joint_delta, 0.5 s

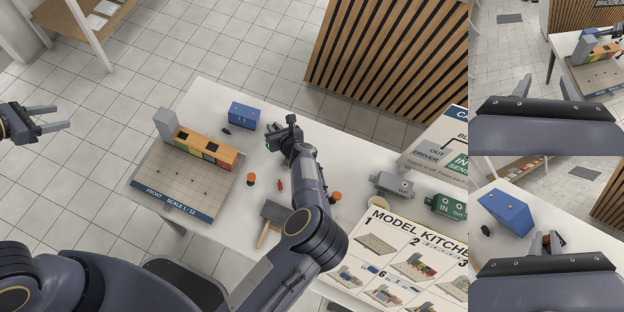R joints 13 71 10 59 51 24 73, 748 -116 847, 60 57 -56, 69 -73 0, 14. L joints -19 17 -79 120 80 60 47, 417 397 1030, 77 -28 -58, -34 -94 0, 59. Torso joints 533. Base. Camera 237 -212 1687, 38 18 -91, 43 -90 0

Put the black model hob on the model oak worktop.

R455386487602519442563493 B500500500
